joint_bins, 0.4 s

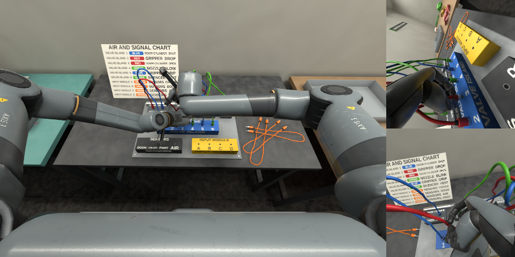R joints 66 36 -81 103 39 -59 135, 573 107 223, -2 65 -76, 86 -37 -34, 0, tips 17 36 108, 24 52 110, 6 45 63, -14 43 56. L joints 75 51 -119 94 -39 -20 89, 560 58 95, 56 8 -83, -22 97 -5, 10, tips 16 -33 124, 25 -60 126, 6 -58 125, -14 -58 121. Torso joints 773. Base. Head 0 57. Camera 120 0 714, 54 0 -84, 0 -100 0

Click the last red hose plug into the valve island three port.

128 128 128 128 128 128 128 0 128 128 128 128 128 128 128 128 128 128 128 128 128 128 128 128 128 128 128 0 131 98 112 126 146 120 128 134 124 129 130 128 128 128 128 128 128 128
